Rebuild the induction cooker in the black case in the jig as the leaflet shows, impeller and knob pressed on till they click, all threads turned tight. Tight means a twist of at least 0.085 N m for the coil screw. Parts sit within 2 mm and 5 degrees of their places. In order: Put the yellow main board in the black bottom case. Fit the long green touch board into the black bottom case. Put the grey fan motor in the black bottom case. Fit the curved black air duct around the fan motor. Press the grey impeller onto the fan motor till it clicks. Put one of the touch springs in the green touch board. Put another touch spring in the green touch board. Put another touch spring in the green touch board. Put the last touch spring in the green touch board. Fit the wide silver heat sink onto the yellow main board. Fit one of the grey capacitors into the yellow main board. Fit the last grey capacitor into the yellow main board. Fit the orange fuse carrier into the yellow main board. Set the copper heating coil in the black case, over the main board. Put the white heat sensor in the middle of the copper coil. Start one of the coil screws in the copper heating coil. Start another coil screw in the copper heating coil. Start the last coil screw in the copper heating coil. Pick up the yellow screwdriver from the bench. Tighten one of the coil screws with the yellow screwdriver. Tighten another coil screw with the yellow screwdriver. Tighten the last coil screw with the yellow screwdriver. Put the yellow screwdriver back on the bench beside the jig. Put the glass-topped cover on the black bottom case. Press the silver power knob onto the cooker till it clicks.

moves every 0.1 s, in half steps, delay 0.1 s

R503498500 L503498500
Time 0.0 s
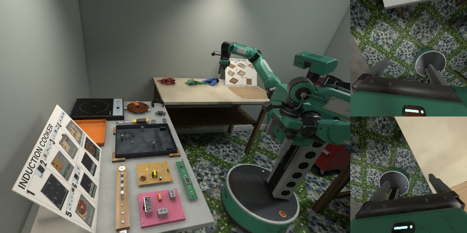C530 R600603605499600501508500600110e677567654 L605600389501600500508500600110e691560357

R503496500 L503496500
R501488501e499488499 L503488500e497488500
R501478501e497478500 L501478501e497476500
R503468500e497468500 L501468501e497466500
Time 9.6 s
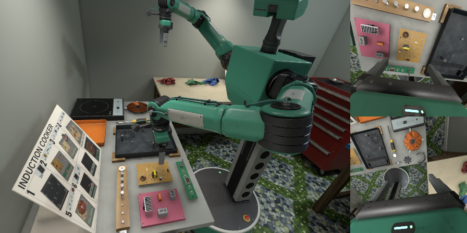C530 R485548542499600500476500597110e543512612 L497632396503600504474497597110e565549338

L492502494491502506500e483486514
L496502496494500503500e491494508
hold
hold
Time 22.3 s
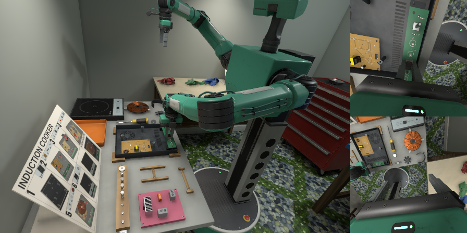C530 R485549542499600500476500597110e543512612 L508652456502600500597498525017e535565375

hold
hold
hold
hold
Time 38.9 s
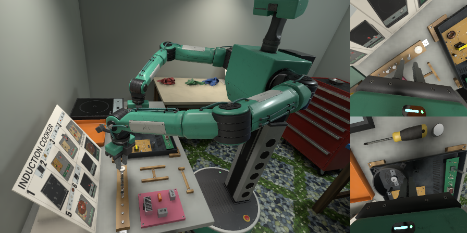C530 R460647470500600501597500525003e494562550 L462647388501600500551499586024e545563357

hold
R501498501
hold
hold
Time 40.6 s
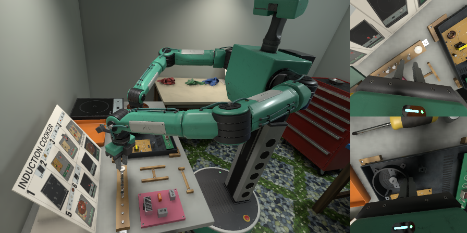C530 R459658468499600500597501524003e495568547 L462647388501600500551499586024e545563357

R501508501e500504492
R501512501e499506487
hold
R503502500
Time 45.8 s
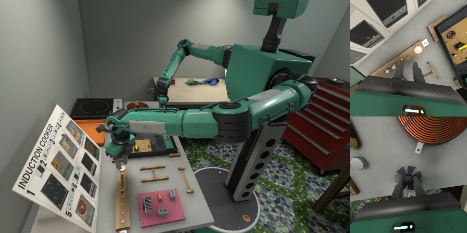C530 R491664540500600501475499597028e525561611 L462647388501600500551499586024e545563358

R500438494e504472507
R488426473
R474430447
R459454423
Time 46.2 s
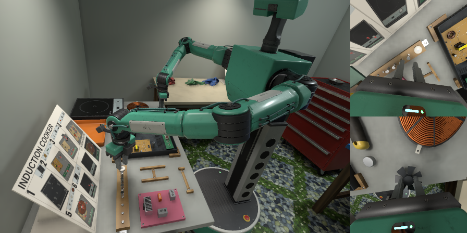C530 R488651536499600500475500597028e524555610 L462647389501600500551500586024e545564357

R450484409
R447498403e428500409
R447498403e435500407
R449496405e443504407
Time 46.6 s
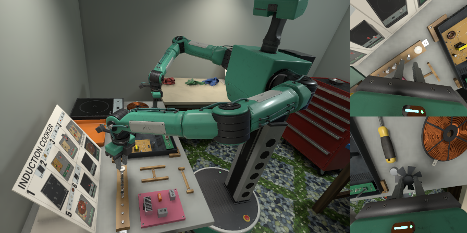C530 R477647516500600501475499597028e509554591 L461647388501600500551499586024e545563358

R452498407e450510406
R449498405e455514402
R447496403e459510400
R449498405
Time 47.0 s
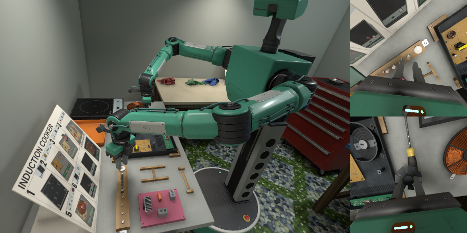C530 R465647495500600501475499597028e499556570 L462647388501600500551499586024e545563357

R450500406
R449500407
R450502412
R460510427
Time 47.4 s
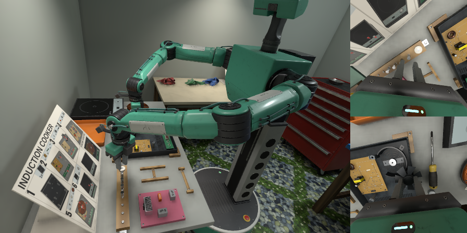C530 R453647474501600501475499597028e494561548 L462647388501600500551499586024e545563357

R474518450e498520429
R486514477e500512460
hold
R501500504
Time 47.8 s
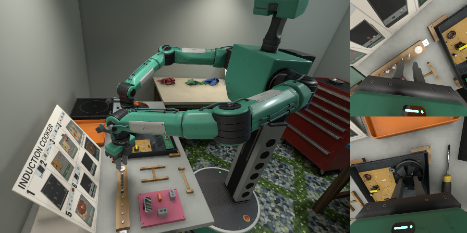C530 R448650464500600501475499597028e494563539 L462647388501600500551499586024e545563357

hold
R503502503
R503514503
R503526503
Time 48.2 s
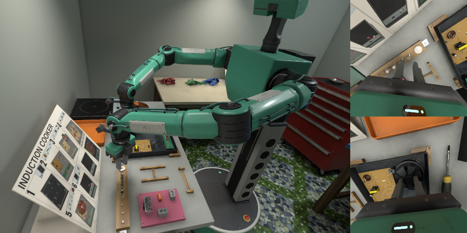C530 R448651465500600501475499597028e494564539 L462647388501600500551499586024e545563357

R501522501500500503500
R501514501
R501514501
R503518503
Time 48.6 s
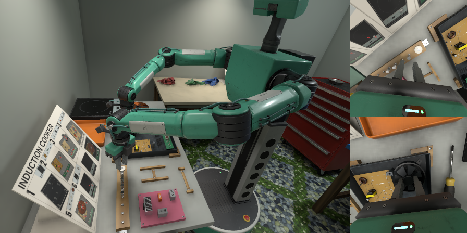C530 R448656465499600501475499597028e494567539 L462647388501600500551499586024e545563357

R501514501
hold
hold
hold
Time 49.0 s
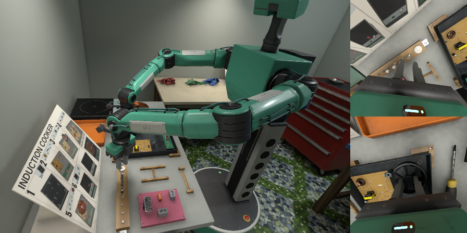C530 R448657465499600501475499597028e494568538 L462647388501600500551499586024e545563358

R501518501
R501530501
R501532501
R501528501
R501520501
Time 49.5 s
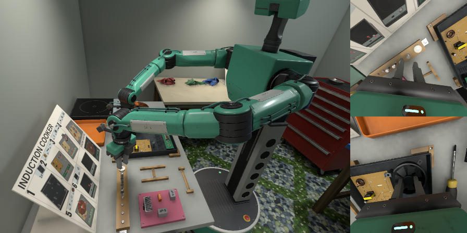C530 R448658465498600501475499597028e494569538 L462646388501600500551500586024e545563358

R501510501
R501508501
hold
hold
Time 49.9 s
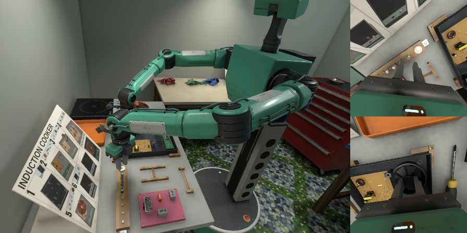C530 R448658465499600501475499597028e494568538 L462647388501600500551499586024e545563358

R503506500
R503506500500500500512
hold
hold
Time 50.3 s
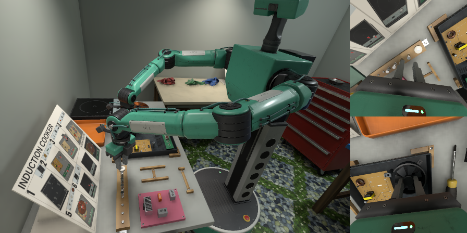C530 R448658465499600501475499597040e494569538 L462647388501600500551499586024e545563358

R501502501
R503498503
R501472507500496500500e499482504
R500446520500490500500e497466520
